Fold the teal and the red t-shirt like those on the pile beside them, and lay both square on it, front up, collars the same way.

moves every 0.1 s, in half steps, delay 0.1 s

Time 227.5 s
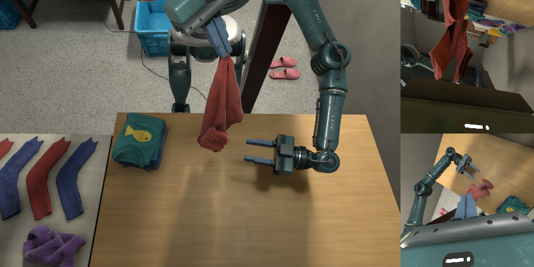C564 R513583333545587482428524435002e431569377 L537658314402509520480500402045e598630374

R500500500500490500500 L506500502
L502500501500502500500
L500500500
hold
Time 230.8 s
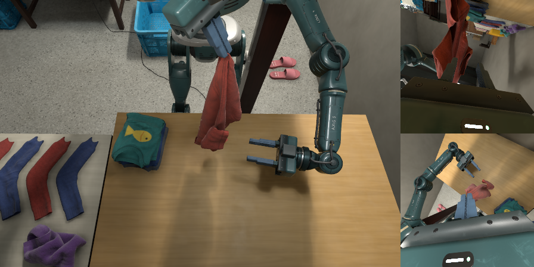C564 R513583333546588485433523430002e432570376 L538658314403509521479500402045e597630374

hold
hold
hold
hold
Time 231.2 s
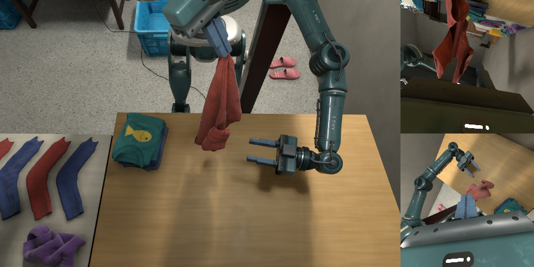C564 R513583333546588485433523430002e432570376 L538658314403509521479500402045e597630374

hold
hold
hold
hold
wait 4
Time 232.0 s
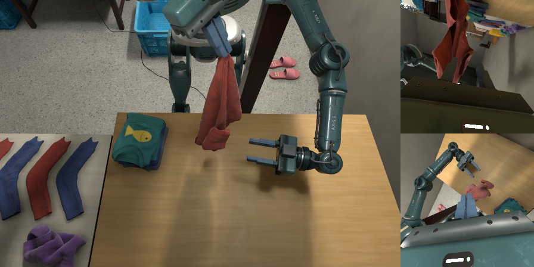C564 R513583333546588485433523430002e432570376 L538658314403509521479500402045e597630374

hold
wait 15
L500498500
Re501500503 Le507496500
R500498500e505504503 Le512498501
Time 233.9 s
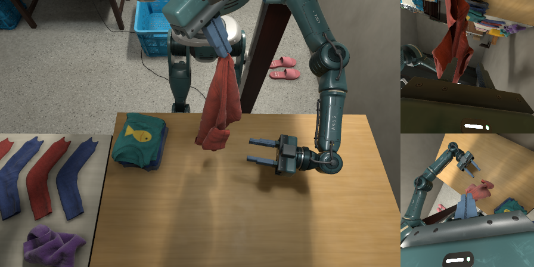C564 R513583333546588485433524430002e432570376 L538658314403509521479500402045e597630374

Re509510504 Le513506502
Re512514503 Le515512503
Re514516505 Le517514504
Re515518506 Le519516503
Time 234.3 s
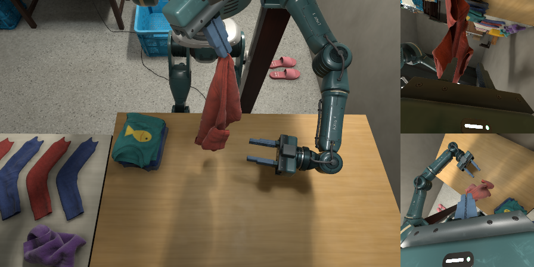C564 R513582333546588485433524430002e434572377 L538658314403509521479500402045e600631374

Re520520506 L500498500e519518503
Re522520507 Le517518504
Re523520508 L501498498e515520503
Re525520510 Le514522505
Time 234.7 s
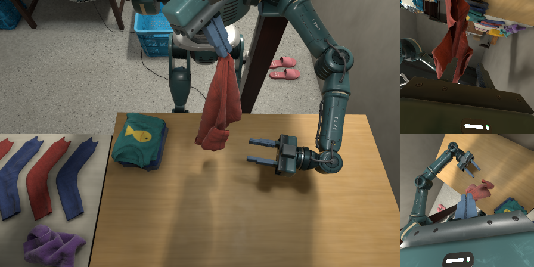C564 R513582333546588485433524430002e439577379 L538658314403509521479500402045e604636375

Re527520511 Le512522503
R501500498e529520510 Le512520503
Re531520511 Le511520502
Re529520510 Le509520501
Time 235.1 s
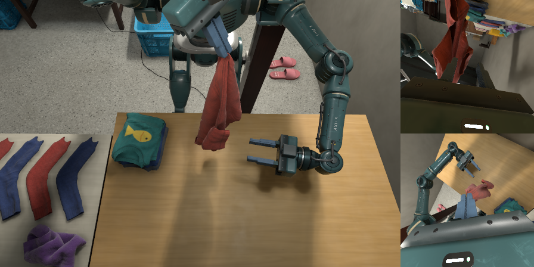C564 R513582333546588485433524430002e444580380 L538658314403509521479500402045e606639375

Re527516511 L500500500e506516502
Re522512510 L500502500e506514502
Re519510508 Le504510501
R500502500
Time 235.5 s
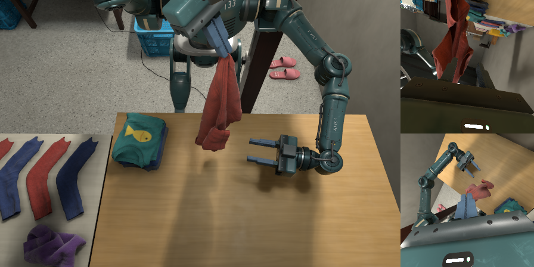C564 R513582333546587485433524430002e450584383 L538658314403509521479500402045e607643375

Re505504503 Le502504501
hold
hold
hold
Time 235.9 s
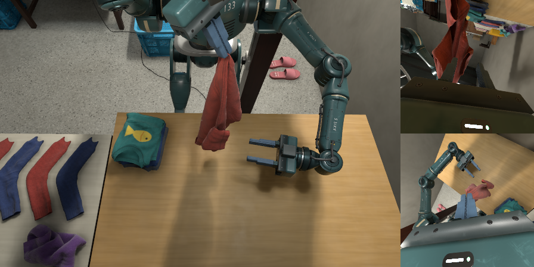C564 R513583333546588485433524430002e452585383 L538658314403509521479500402045e608644375

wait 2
R499500504 L496502502499502502500
R500500507 L491500506499506502500
R499500512 L489500509500508500500
R499500512 L489500512500510500500
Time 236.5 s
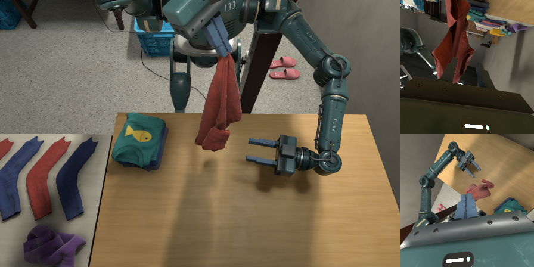C564 R513583334546588485433524430002e451585383 L537658315403508523477499403045e607644375

R500500514 L488500514500512500500
R500500514 L487500513500512500500
R499500516 L485500512502512501500
R499500516 L485500514502512501500
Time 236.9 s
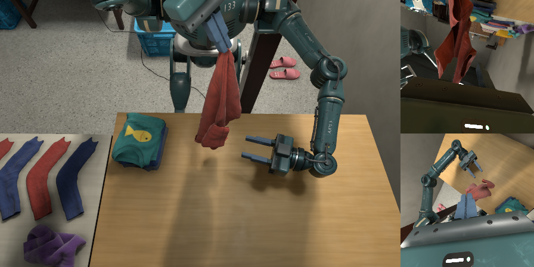C564 R513583337546588485433524430002e448585383 L535658317405508531469499405045e604644373

R500500517 L484500516500512500500
R500500517 L484500516499514502500
R499500519 L483500515501514503500
R499500519 L483500515502514501500
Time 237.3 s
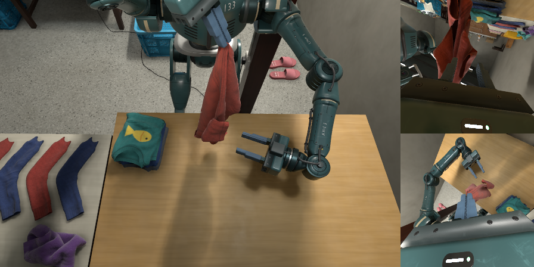C564 R513583340546588485433523430002e445585384 L532658321408507540460499408045e599645371

R500500517 L484500516500514500500
R500498517500498500500 L485500514500514500500
R500498517 L485500514502514501500
R499500516 L485500514502512501500
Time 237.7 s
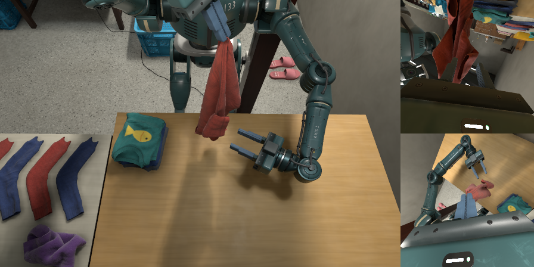C564 R513582345546588485433523429002e442584385 L528658324414507550450500414045e593645369

R499502516 L487500513500512500500
R500500514 L487500513500512500500
R500500514 L487498513500510500500
R501500513 L489500512499510502500
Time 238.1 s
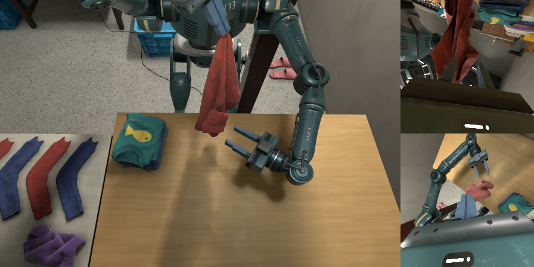C564 R513583348546588485433523430002e440584385 L525658327418506558442500418045e588645367

R501500513 L492500509501510503500
R500500510 L491500506502508501500
R498500506 L495500504
hold
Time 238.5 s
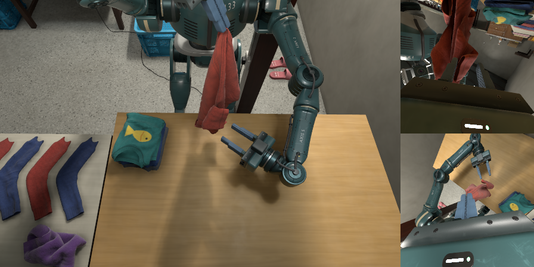C564 R513583350546588485433523430002e439584385 L523658329422505563437499422045e585646367

hold
hold
hold
hold
